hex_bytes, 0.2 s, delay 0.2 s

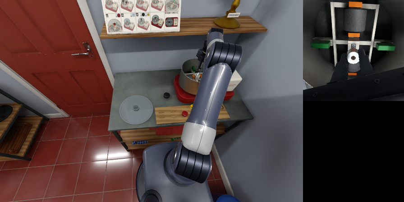R 341 540 648, -1 100 -1, 42 -1 -91, 22. Base. Camera 773, 0 82 57, 100 0 0

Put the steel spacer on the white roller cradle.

7FD7F981D800800800E1F800800800
